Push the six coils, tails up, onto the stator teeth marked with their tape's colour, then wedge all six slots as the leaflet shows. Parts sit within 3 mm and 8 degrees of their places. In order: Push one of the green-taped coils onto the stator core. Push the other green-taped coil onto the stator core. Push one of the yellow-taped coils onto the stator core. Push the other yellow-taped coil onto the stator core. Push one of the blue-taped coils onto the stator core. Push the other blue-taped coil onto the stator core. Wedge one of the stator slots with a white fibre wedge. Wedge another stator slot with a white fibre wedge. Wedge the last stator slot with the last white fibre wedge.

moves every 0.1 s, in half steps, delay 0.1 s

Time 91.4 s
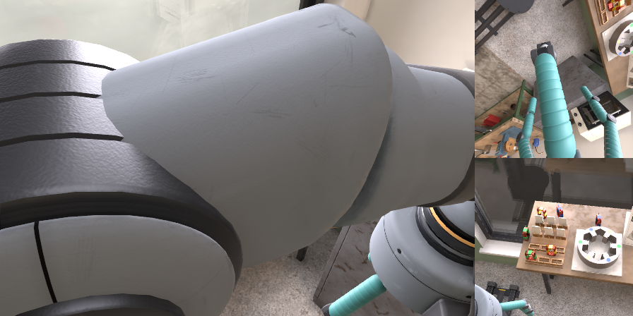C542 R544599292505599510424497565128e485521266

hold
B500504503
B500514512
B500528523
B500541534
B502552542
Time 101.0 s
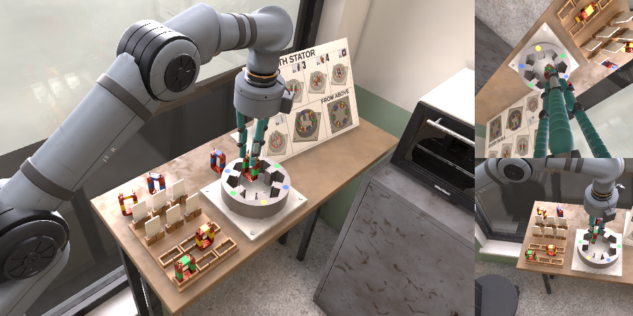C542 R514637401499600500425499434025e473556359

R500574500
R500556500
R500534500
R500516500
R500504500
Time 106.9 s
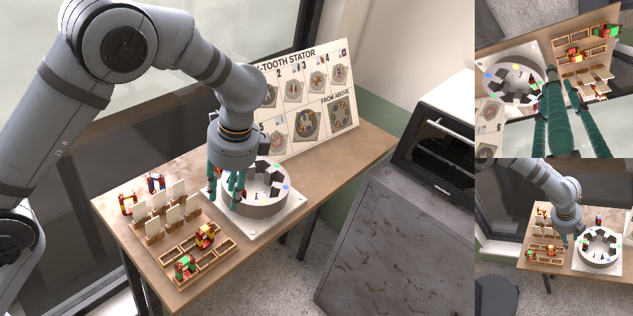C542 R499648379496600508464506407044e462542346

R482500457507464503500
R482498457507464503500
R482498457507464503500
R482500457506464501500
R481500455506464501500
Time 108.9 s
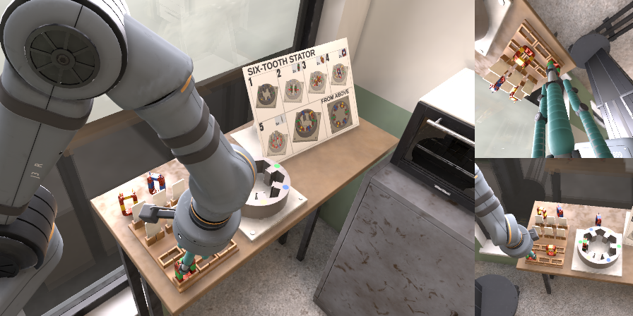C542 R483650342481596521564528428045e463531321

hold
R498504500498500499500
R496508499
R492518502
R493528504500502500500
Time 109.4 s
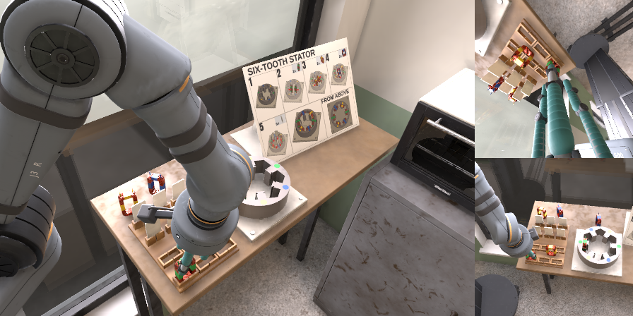C542 R482651342482596520564527428045e463531322

R493532506
R495532505
R495522503
R497512503
hold
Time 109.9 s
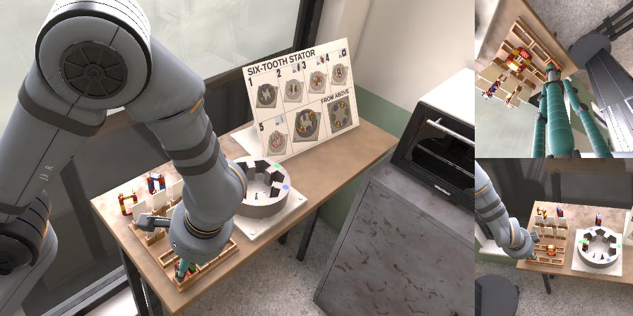C542 R480658343482596520563527427045e467535324

hold
hold
R500500500500500500471
hold
hold
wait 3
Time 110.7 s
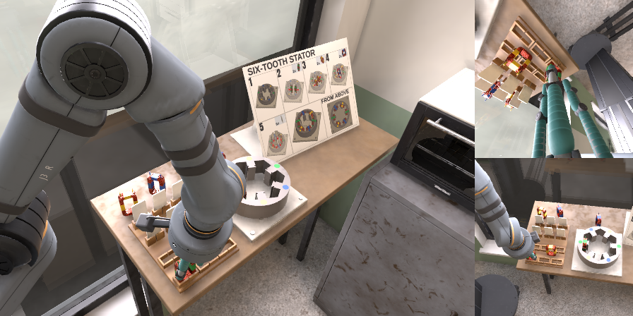C542 R480659343482596520563527427038e467535324

hold
hold
R500500500
hold
R500498500
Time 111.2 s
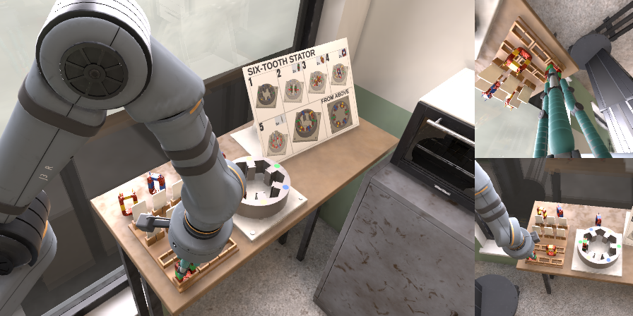C542 R480658343482596520563527427027e467535324

R500492500
R500474500
R498450500
R499424504500502500500
R507406511498508500500
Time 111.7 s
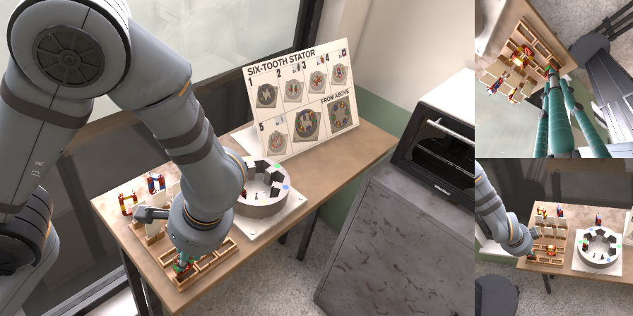C542 R480651343483596520563527427026e463532323

R514404523496516501500
R523414538494524501500
R530438550494532501500
R534464556494536501500
R534484556494536501500
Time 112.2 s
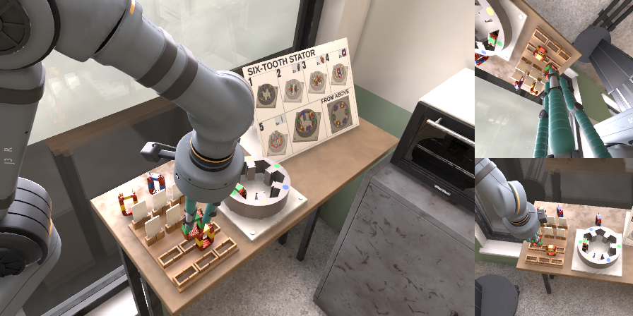C542 R486630352487597518547523414025e449525323

R536494555496538499500
R536498555495538497500
R534500556495538497500
R534500556497536497500
R534500556497536497500
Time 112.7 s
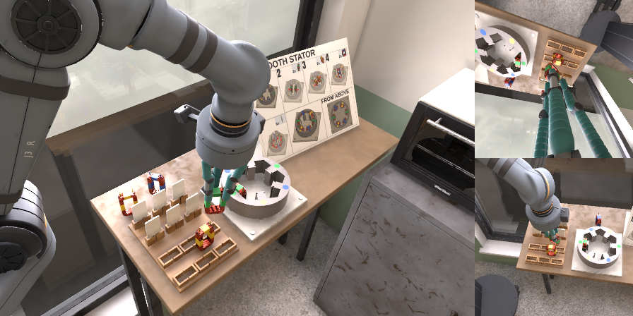C542 R495629367493598516514517402025e454529331

R533498554497538497500
R533500554499538496500
R534500556500536498500
R536500555500536498500
R535500553499538496500
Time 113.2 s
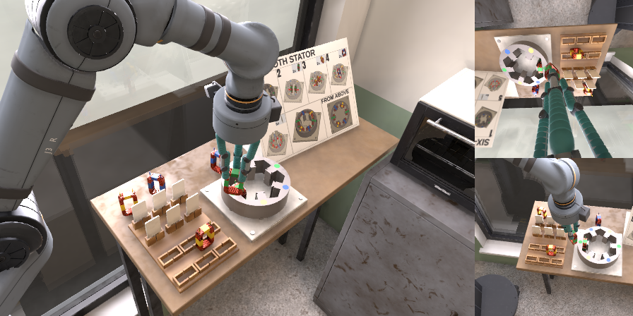C542 R504629382499599514480514403025e458534340

R533502554501538496500
R531512554501536496500
R533530554501536496500
R536554555501536496500
R536576555503538495500
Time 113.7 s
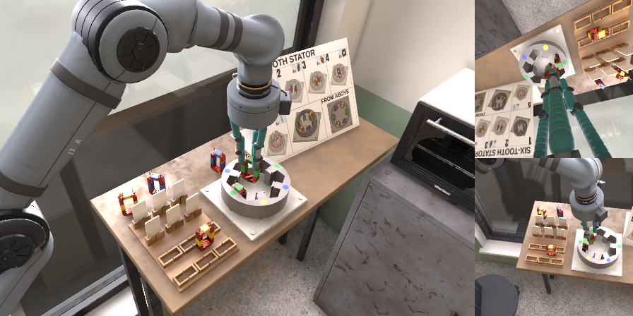C542 R514633396507599512449514415025e464544350

R533586552503536495500
R530580548505532495500
R523560538503524495500e512562532
R515534521503516497500
R506514509
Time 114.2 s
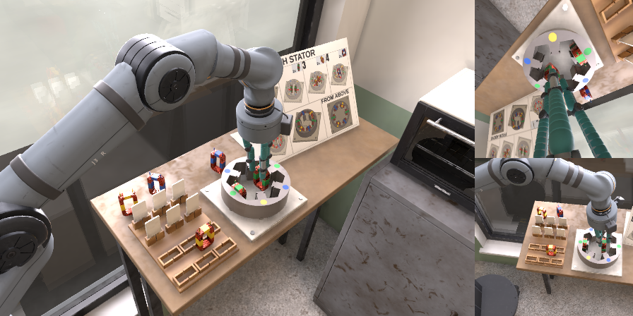C542 R521653409512599511427516433025e471562362

R502502501
hold
hold
hold
hold
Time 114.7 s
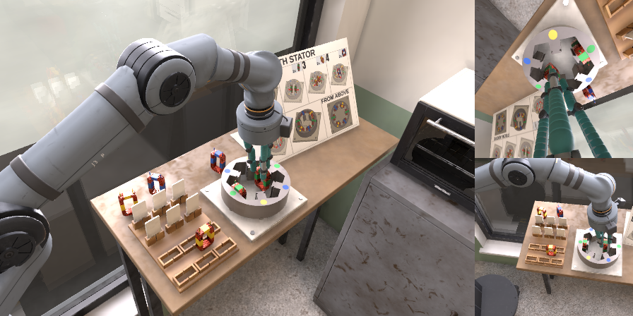C542 R522654409513598512426518435025e471564362

hold
R502502500
R502504500
R500506500500502502500
R500508500
R502510501499500502500
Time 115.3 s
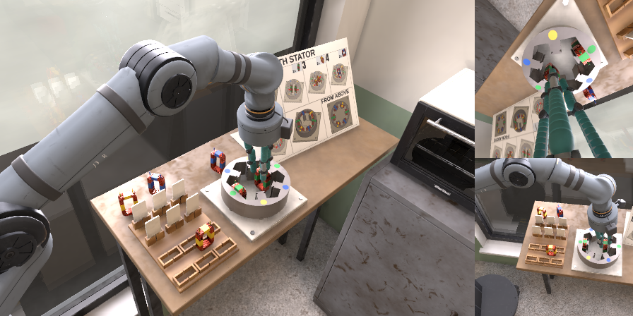C542 R522655409513599512425517436025e471565362

R505508503
R505506505
R508504506
R508504508
R508504508
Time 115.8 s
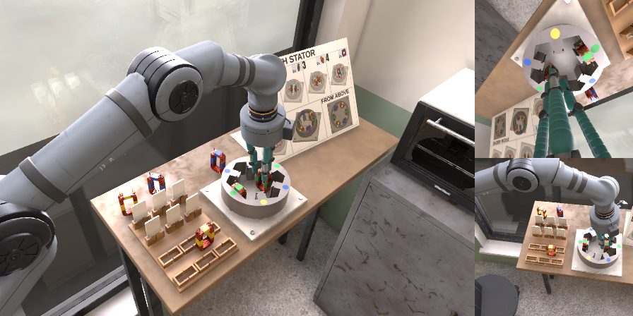C542 R523656410512599511425516435025e474568363

R510504508
R510504508
R510504508
R510504508
R510504508
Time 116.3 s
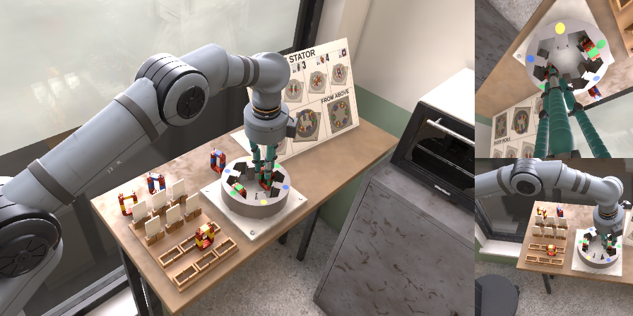C542 R526656412512599511426516435025e476570364

R510504508
R510504508
R510504508502502500500
R510504508
R510506508
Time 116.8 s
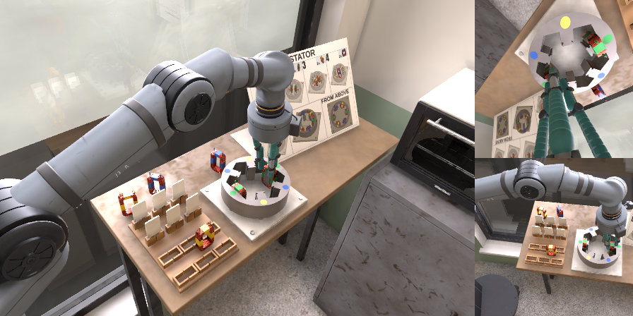C542 R528656414512599511425516436025e478573365

R510506508
R500500500
R500502500
hold
hold
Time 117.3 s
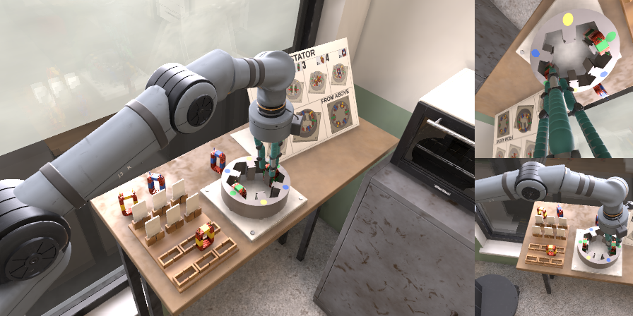C542 R529656415512599511425516436025e479574365

hold
hold
R500504498
R500504500
R502506501
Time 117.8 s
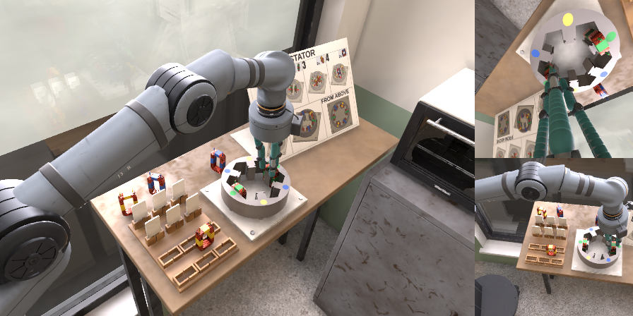C542 R529656415512599511425517436025e479574365

R505506503
hold
R505506503
hold
hold
R502500501500500500500
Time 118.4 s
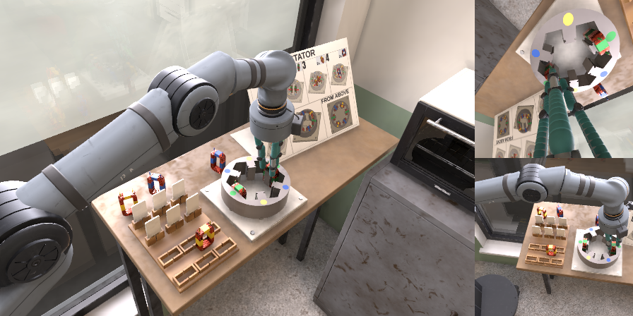C542 R529656415512599511425516436025e480576365

hold
hold
hold
R500500500
R500500500500500500500
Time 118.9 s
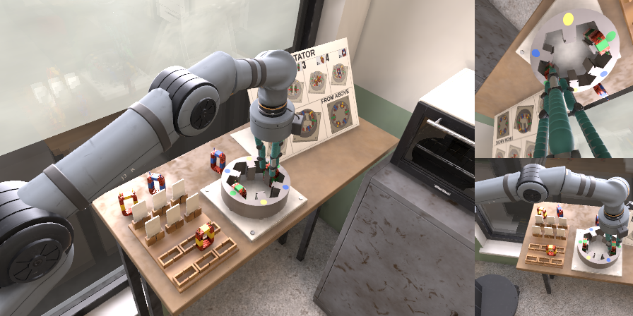C542 R529656415511599511425516436025e480576365

hold
hold
R500500500500500500510
hold
hold
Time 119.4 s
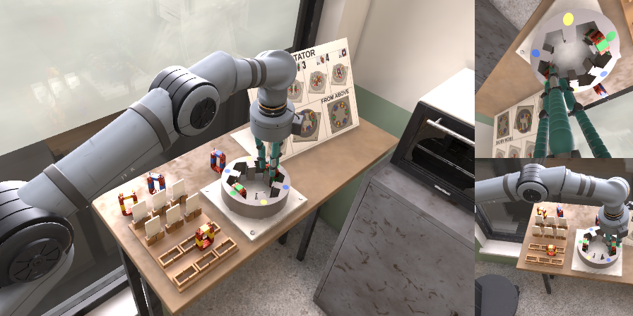C542 R529656415511599511425515436026e480576365

hold
hold
R500496502
R503488503500500500509
R498474500500496500500
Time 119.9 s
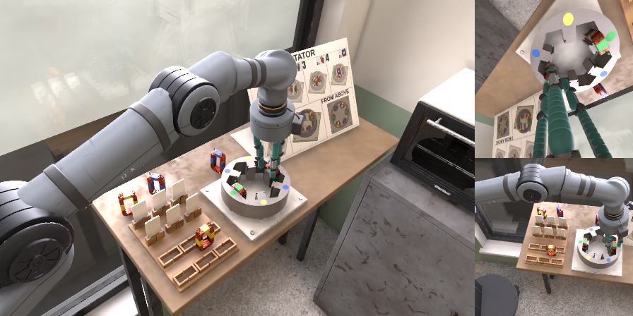C542 R529656415511599511425515436036e480576365

R486460495500492500500
R462464488500484500500
R436480480500474498500
R418492474500468498500
R411496470498464499500
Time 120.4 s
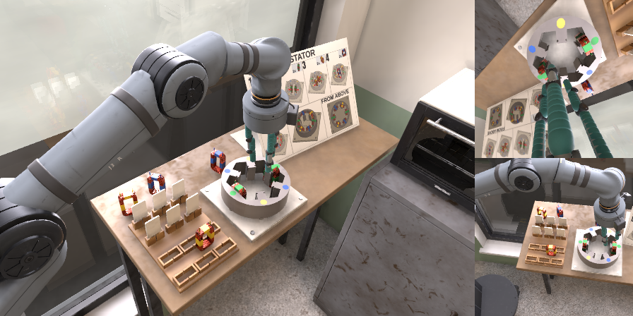C542 R522649413511599513433516427045e473564363

R410500468496462501500
R410502468498462500500
R410502468498462500500
R406500468498462499500
R407500470498462499500
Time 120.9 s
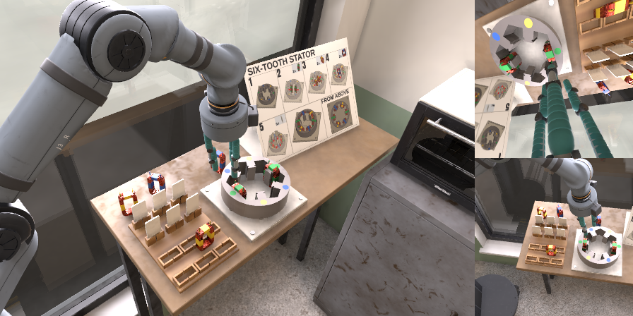C542 R498648405508598516463517409045e455547357

R409500470498464500500
R411500470498464500500
R411500470500462500500
R409500470500462498500
R408500468500462498500
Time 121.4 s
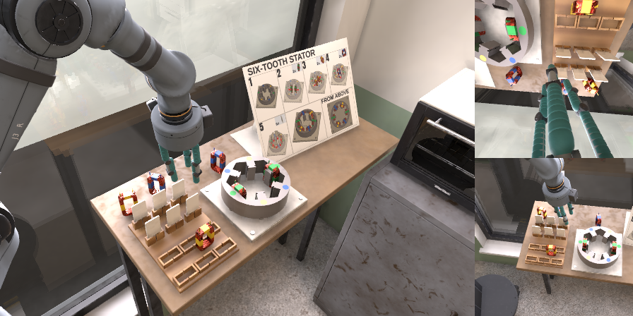C542 R473648397504598518497518402045e440537351

R409500470501462498500
R411502470501462498500
R415502471501466498500
R422502475502468500500
R444506482500476500500
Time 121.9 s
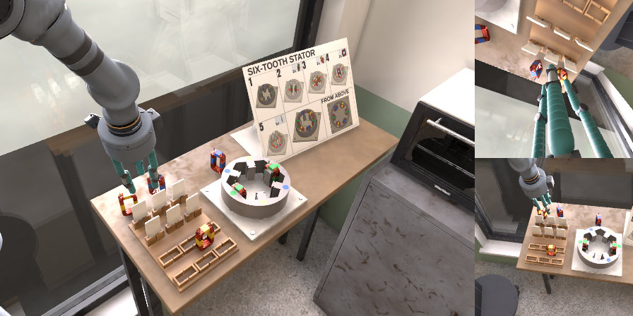C542 R449648389501598521532519407045e426530344

R471512490500488500500
R489512496498496500500
R498506499
hold
hold
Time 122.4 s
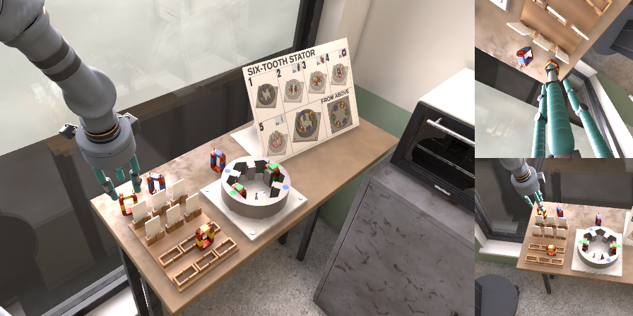C542 R440650387500598521542519411045e422530343

R498504500500500502500
R499510502
R499522504
R497532507
R498538509
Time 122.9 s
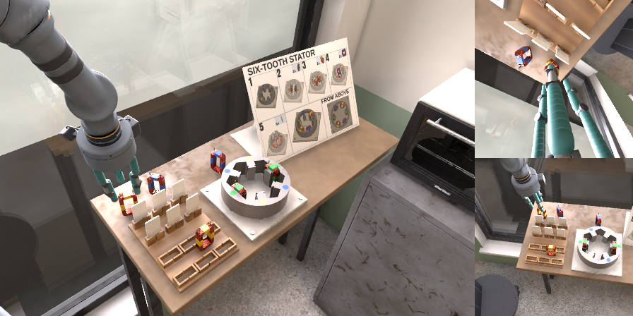C542 R440653387499598521542519411045e423531345

R498536509
R499526506
R500512502502500500500
R500504500
hold
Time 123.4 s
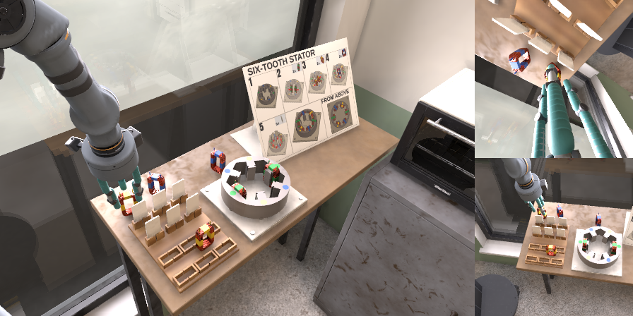C542 R440660388499598521542519411045e425536351

hold
R500500502500500500471
hold
hold
hold
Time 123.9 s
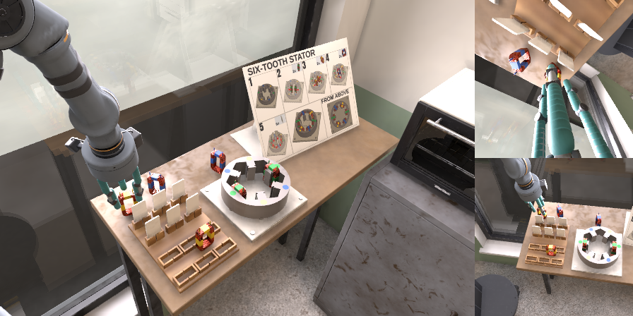C542 R440661389499598521542520411045e425536351

hold
hold
hold
hold
hold
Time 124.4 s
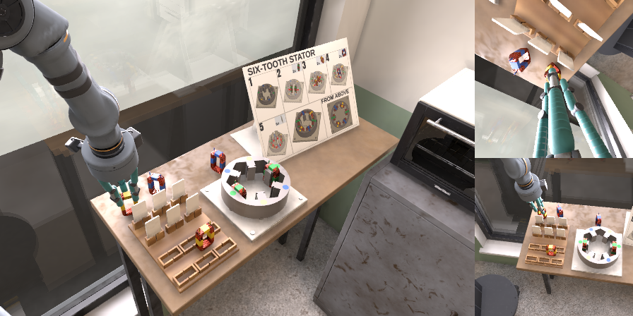C542 R440661388499598521542520411028e425536351

hold
R498498500
R498494500
R500484500
R502460501
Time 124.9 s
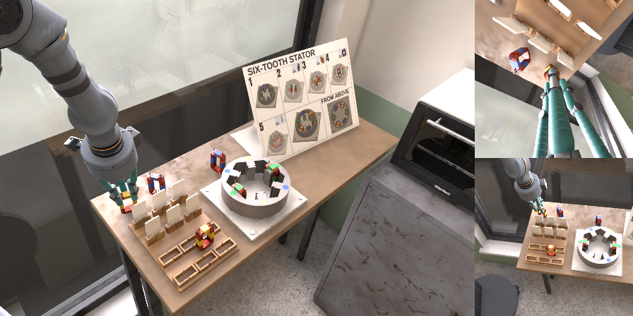C542 R439660388499598521542519411026e425536350

R504438501
R515420503
R530412507498502500500
R559426515496506501500
R584448524496508499500
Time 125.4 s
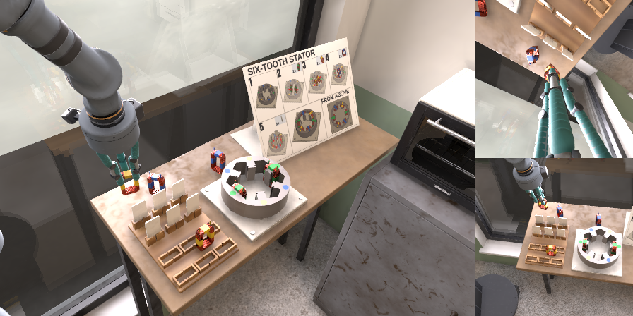C542 R444641390499598521541519411026e422527341

R599474530496508499500
R606490533496510499500
R606498531498510499500
R606500531497510497500
R606500531497510497500
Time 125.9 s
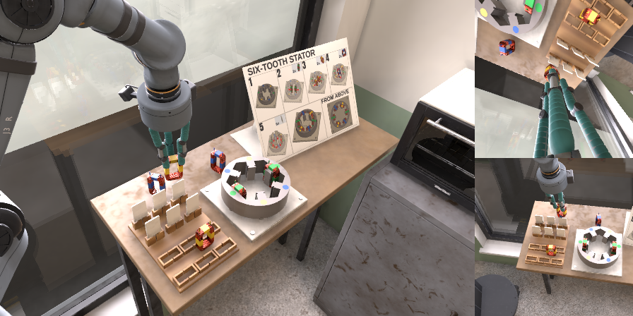C542 R471636397501599515534514407025e437531346

R606500533497510497500
R606500533497510497500
R606500533499510496500
R606498531499510496500
R601498530499508496500
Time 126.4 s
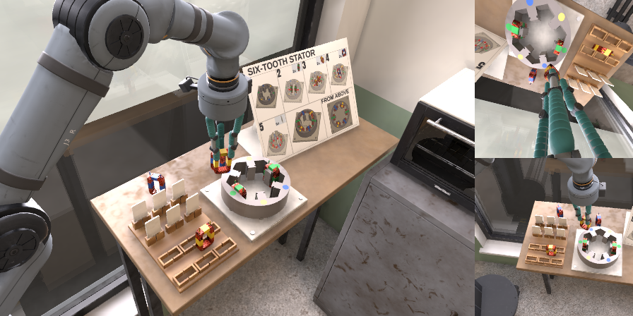C542 R500636405504599510525509404025e457543356

R586504527499506496500
R567512521500506498500
R541530515501504498500
R520550508
R505564503
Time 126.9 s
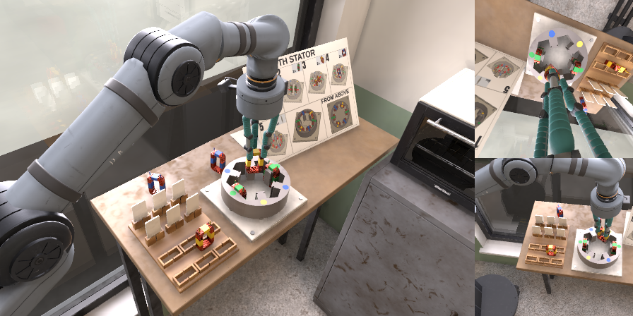C542 R518641411505600508520507402025e474559362

R500566502
R500546502
R500524500
R500508498
hold
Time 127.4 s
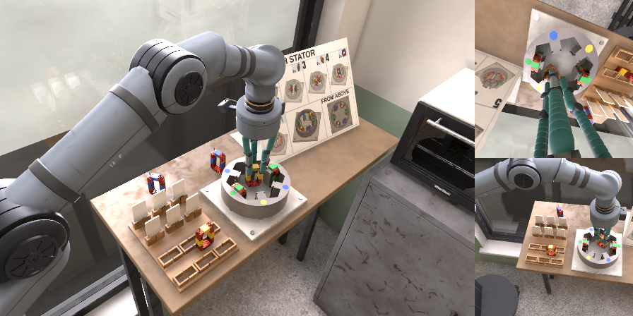C542 R518653411506599508520507402025e475564363

hold
hold
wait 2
R498502500
R498506500
R498508500500500498500
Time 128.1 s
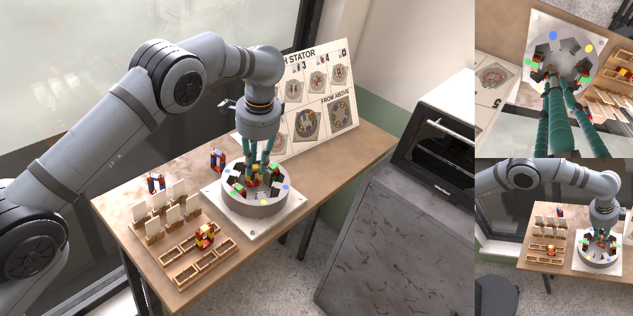C542 R518654411506599509520507402025e474564363

R499508502
R497508505
R497506507
R498504509500502500500
R498502509
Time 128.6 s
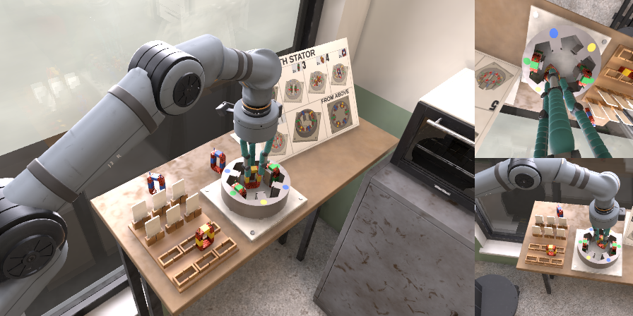C542 R517656412507599508520507402025e474566364

R496502509
R498500511
R498500511
R498500511
R496500511
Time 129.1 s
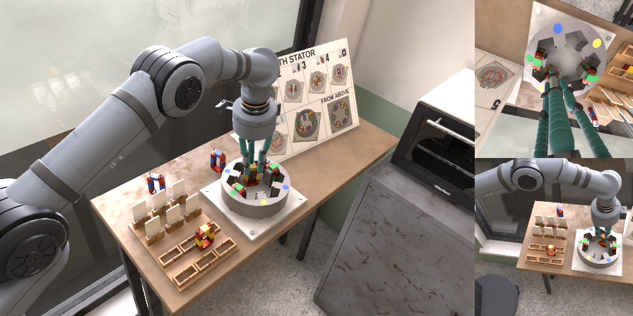C542 R517656414507599508519507402025e474568366

R496500511
R496500511
R498500509
R498500509
R496500511
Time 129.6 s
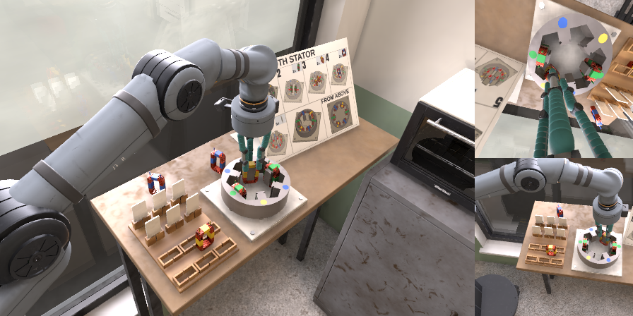C542 R516657417507599508519507402025e474570367

R497500513
R496500511
R497500507
R499500504
hold
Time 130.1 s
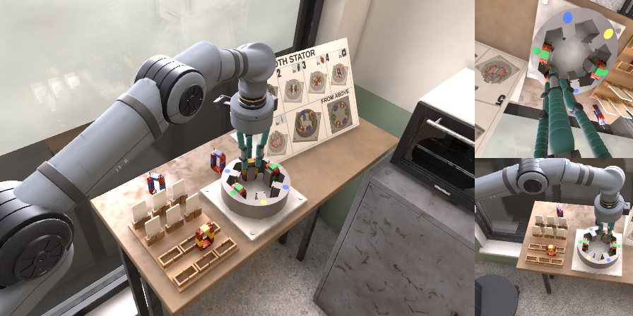C542 R516657420507599508519506402025e474573369

hold
R499502502502500500510
hold
R499500502500500500500
hold
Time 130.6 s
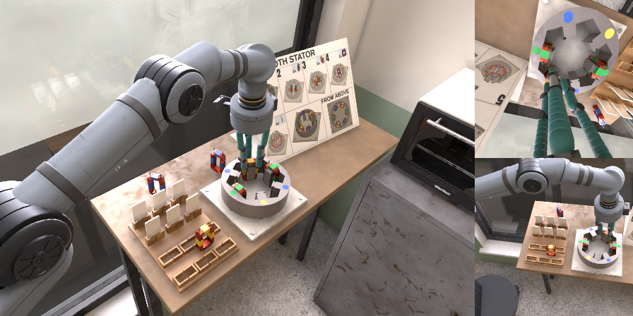C542 R516657420507599509519507402034e474573369

hold
R502492500
R500484498500500500508
R497466497
R496454491500496500500
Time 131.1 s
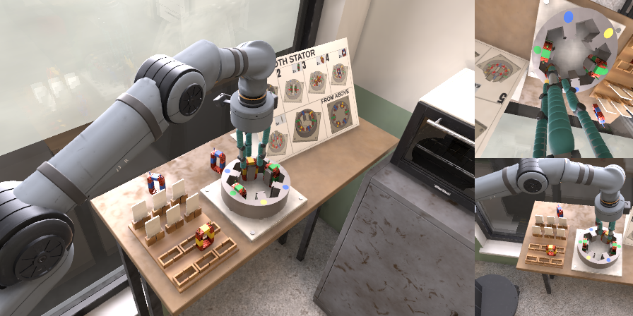C542 R516655420507599508519507402038e474572369

R487458472498492500500
R478472452496486501500
R467486430494480501500e466430467
R460496415494476501500
R453500406493474504500
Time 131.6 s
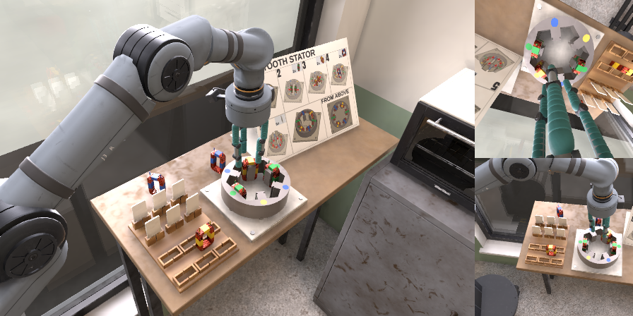C542 R511646410506600507529505404044e469557363

R453500402493474504500
R456500401493474504500
R457500403493474504500
R455500406493472504500
R456502408493474504500
